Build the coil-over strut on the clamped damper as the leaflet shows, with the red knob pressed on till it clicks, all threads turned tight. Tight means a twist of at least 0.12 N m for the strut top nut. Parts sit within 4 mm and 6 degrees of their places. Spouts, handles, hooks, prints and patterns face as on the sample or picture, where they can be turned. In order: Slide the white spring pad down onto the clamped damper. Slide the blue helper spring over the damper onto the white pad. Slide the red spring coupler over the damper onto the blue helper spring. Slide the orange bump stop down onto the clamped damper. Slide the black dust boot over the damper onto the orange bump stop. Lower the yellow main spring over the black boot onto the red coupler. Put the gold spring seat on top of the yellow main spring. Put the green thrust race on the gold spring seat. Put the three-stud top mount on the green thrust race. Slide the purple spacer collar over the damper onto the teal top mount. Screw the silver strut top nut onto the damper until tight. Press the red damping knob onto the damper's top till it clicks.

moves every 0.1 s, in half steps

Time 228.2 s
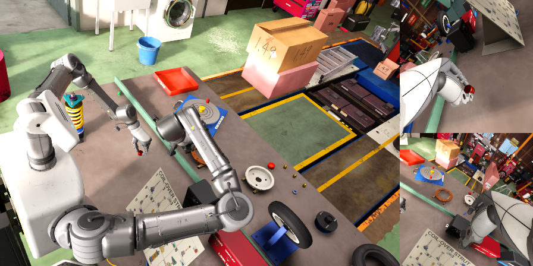C543 R527725456494600507579500562030t514519622i516582623m507547580r489543571e563688368 L486813525501600500410500543010t516467634i516431635m507451568r489453560e395706535

L419422536500482502500t501483495
L417424534500482500500t501483495
L415424534500480500500t501483495
L413426535498480500500t501483495
L415428534498478502500t501483495
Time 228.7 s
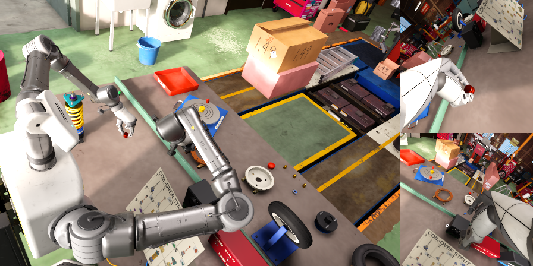C543 R527725456494600507579500562030t514519622i516582623m507547580r489543571e563688368 L463791536501600501403501525010t516467634i516431635m507451568r489453560e372688530

L413430535498478502500t501483495
L413430535500478500500t501483495
L409432533500476500500t501483495
L409432533500474502500t501483495
L407436533500474502500t501483495
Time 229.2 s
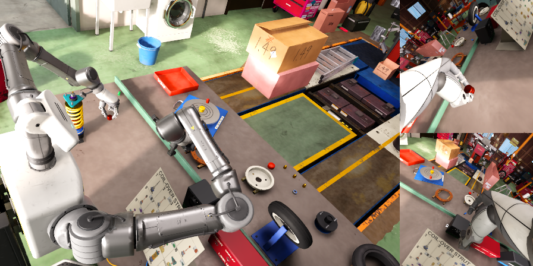C543 R527725456494600507579500562030t514519622i516582623m507547580r489543571e563688368 L442776545501600500400501506010t516467634i516431635m507451568r489453560e350676517

L407438535500474500500t501483495
L403442536498474500500t501483495
L401446538498474500500t501483495
L399454538500472502500t501483495e453486446
L401462540500470502500t501483495e459490452
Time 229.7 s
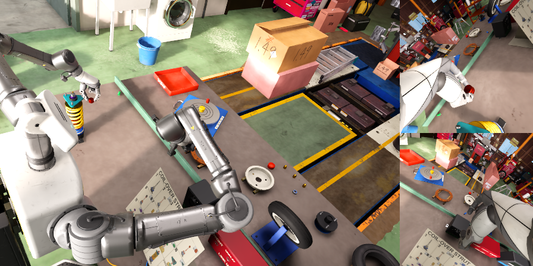C543 R527725456494600507579500562030t514519622i516582623m507547580r489543571e563688368 L415760556500600500402500480010t516467634i516431635m507451568r489453560e334670501

L405472539500472500500t501483495
L413480535500474500500t500483495
L427490529500478502500t500483495
L442496524500482502500t500483495
L463498516502488502500t500483495
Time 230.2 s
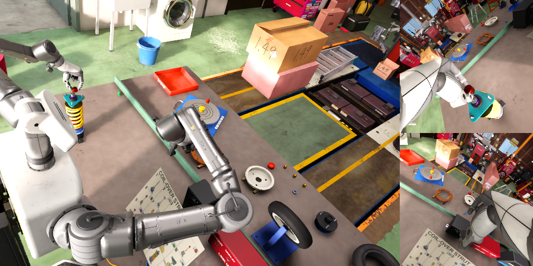C543 R527725456494600507579500562030t514519622i516582623m507547580r489543571e563688368 L394756565500600499409500459010t516468634i516431635m507451568r489453560e328669492

L479500508502494500500t500483495
L490500501t500483495
L494498499500498500500t500483495
Lt500483495
Lt500483495
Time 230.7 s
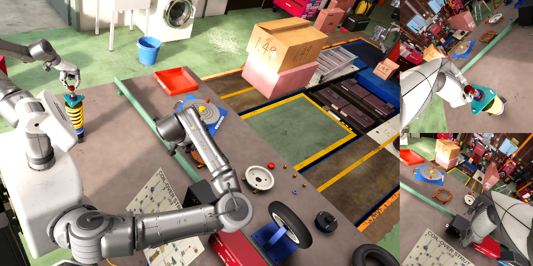C543 R527725456494600507579500562030t514519622i516582623m507547580r489543571e563688368 L391756566500600500410500456010t516468634i516431635m507451568r489453560e327669492

Lt500483495
Lt500483495
Lt500483495
L502498496t500483495
L502500496t500483495
L502502498t500483495
L502506498t500483495
L502510496t500483495
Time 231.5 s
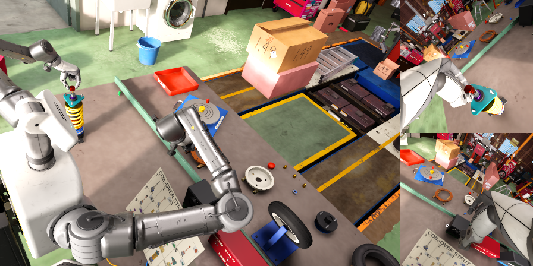C543 R527725456494600507579500562030t514519622i516582623m507547580r489543571e563688368 L391757567500600500410500456010t516468634i516431635m507451568r489453560e327669492

L500512496t500483495
L500512496t500483495
L500512496t500483495
L502508496t500483495
L500504496t500483495
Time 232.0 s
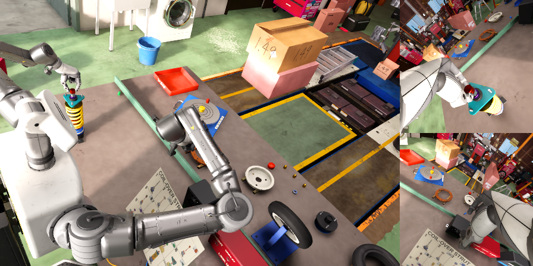C543 R527725456494600507579500562030t514519622i516582623m507547580r489543571e563688368 L392761566500600500410500456010t516468634i516431635m507451568r489453560e328670493

L500502496t500483495
Lt500483495
Lt500483495
Lt500483495
Lt500478493i504522492
Lt502466486i506533485m500501501r500501501
Lt503461483i507538481
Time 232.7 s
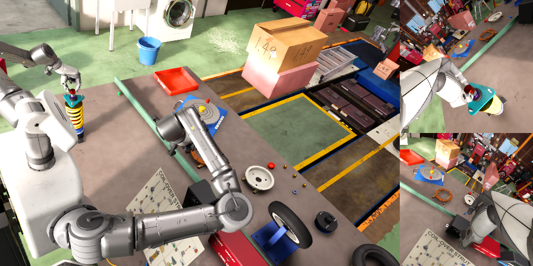C543 R527725456494600507579500562030t514519622i516582623m507547580r489543571e563688368 L392761566500600500410500456010t516467634i517432635m507451568r489453560e328670493

L500500496t503461482i507538480
L500504496t503461482m500499499r500500499
L500510496t504461482
L500516496t503461481i507538480
L500520498t503461482
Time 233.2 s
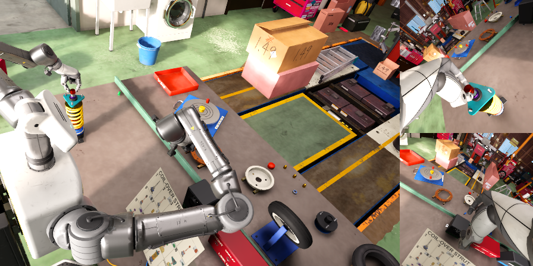C543 R527725456494600507579500562030t514519622i516582623m507547580r489543571e563688368 L392762566501600500410501456009t516467634i517432635m507451568r489454560e328670494

L500526498t505461482e503514510
L500526496t505461482e503514510
L498528496t505461481i507537481e503512510
Lt505461482
Lt505461481
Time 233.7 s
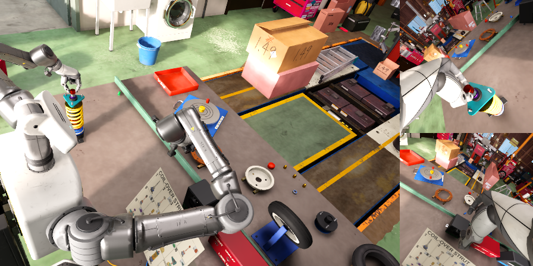C543 R527725455494600507579500562030t514519622i516582623m507547580r489543571e563688368 L392763567501600501410501456009t516467633i517433634m507451567r489454560e328672494

Lt505461482
Lt505461482
L498526496t505461482
L498520496t505461482
L498512496t505461482
L498504496t505461482
L498498496t505461482
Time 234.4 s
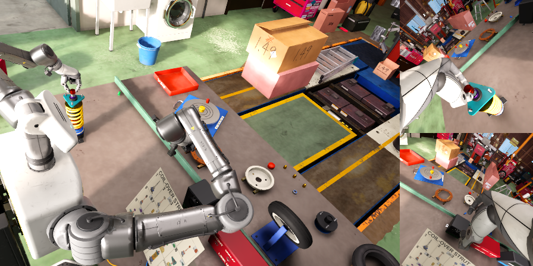C543 R527725456494600507579500562030t514519622i516582623m507547580r489543571e563688368 L392762567500600500410500456009t516467633i517433634m507451567r489454560e328671494

L500494496t505461482
L500492496t505460482
Lt505460482
Lt505460482
Lt505460482
Lt505461482
Lt503469488i505529487
Lt501489497i501511497
Lt500501500i500499500
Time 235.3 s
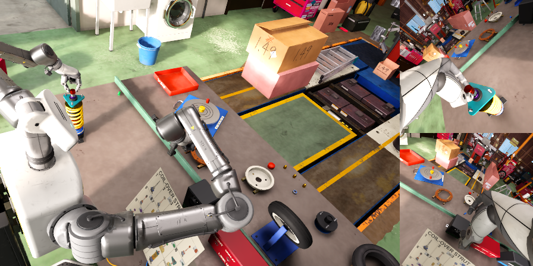C543 R527725456494600507579500562030t514519622i516582623m507547580r489543571e563688368 L392762567500600500410500456011t515468634i517432635m507451567r489454560e327671493

hold
hold
Lt500500499i500500499
Lt499502500i500498500
Lt499508500i500493500m500501504r500501503
Lt499510500i500489500m500502507r500502506
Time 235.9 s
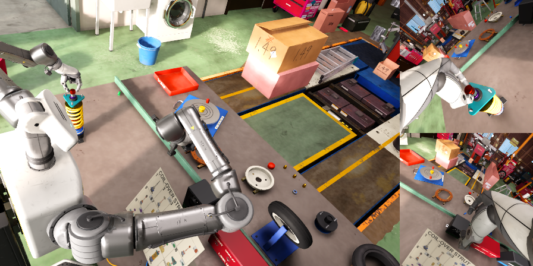C543 R527725456494600507579500562030t514519622i516582623m507547580r489543571e563688368 L392761567500600500410500456016t515472634i517428635m507451568r489454560e328670493

Lt499507500i500492500m500502508r500503507
Lt500502500i500497500m500501508r500502507
Lr500500505
Lm500500504r500500504
hold
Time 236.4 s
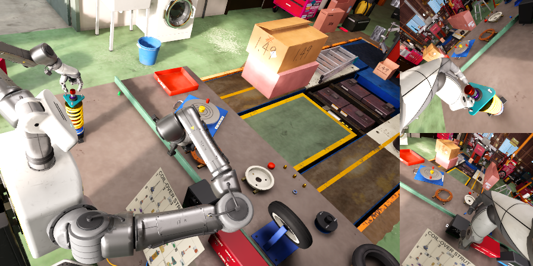C543 R527725456494600507579500562030t514519622i516582623m507547580r489543571e563688368 L392761567500600500410500456025t514478634i517420635m507453579r489457570e328670493

Lr500500501
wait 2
L500490496
L498482496
L496472498
L492462505
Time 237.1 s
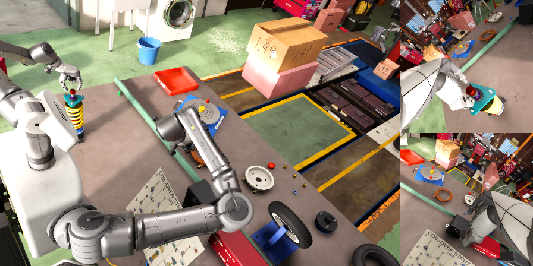C543 R527725456494600507579500562030t514519622i516582623m507547580r489543571e563688368 L391759567500600500410500456025t514478634i517420635m507453580r489457571e327669492

L485454515500498500500
L478452526500494500500
L468456537500492500500
L459462548500492500500e507506513
L448476559500492500500e512514523
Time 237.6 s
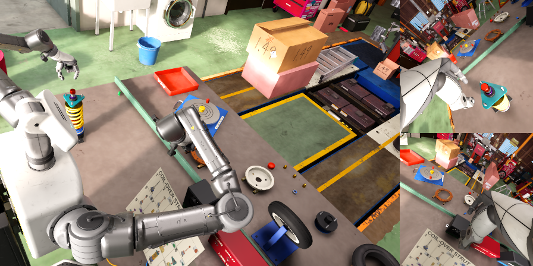C543 R527725456494600507579500562030t514519622i516582623m507547580r489543571e563688368 L385748575500600500412500452025t514478634i517420635m507453580r489457571e328668492

L442492568500490500500e519516532
L442506566500490502500e524516538
L447512557502490502500
L456514545502492502500
L465514534502494502500
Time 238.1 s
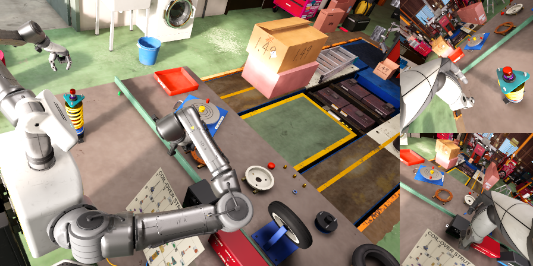C543 R527725456494600507579500562030t514519622i516582623m507547580r489543571e563688368 L372749590500600499416500446025t514478634i517420635m507453580r489457571e332672500

L478510520
L487506509502498500500
L494500503502498500500
hold
hold
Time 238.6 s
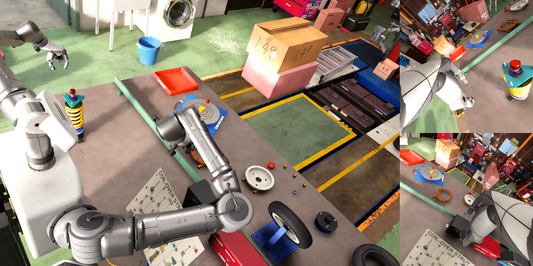C543 R527725456494600507579500562030t514519622i516582623m507547580r489543571e563688368 L368751595500600500417500444025t514478634i517420635m507453580r489457571e334673502

L500498496
hold
hold
hold
hold
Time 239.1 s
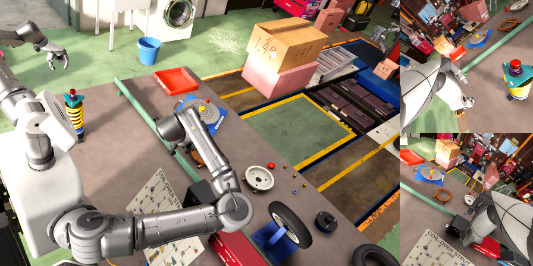C543 R527725456494600507579500562030t514519622i516582623m507547580r489543571e563688368 L368751595500600500417500444025t514478634i517420635m507453580r489457571e334673502

hold
hold
hold
hold
hold
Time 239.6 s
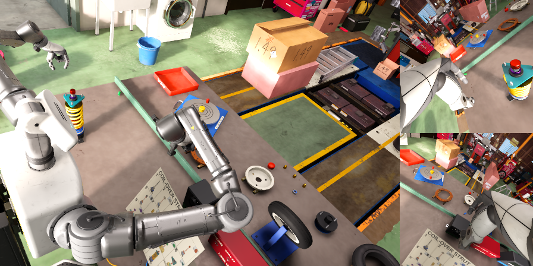C543 R527725456494600507579500562030t514519622i516582623m507547580r489543571e563688368 L368751595500600500417500444025t514478634i517420635m507453580r489457571e334673502

done
